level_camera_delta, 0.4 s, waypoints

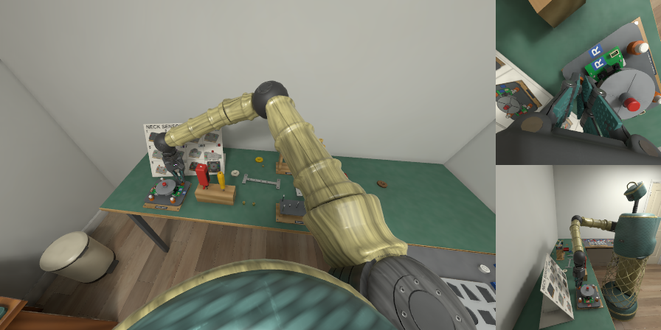R -358 656 584, 0 100 0, -84 0 -54, 8. Base. Head -24 44. Camera 728, 0 69 72, 100 0 0

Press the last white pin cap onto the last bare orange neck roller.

R500506500500500500492 B500500500
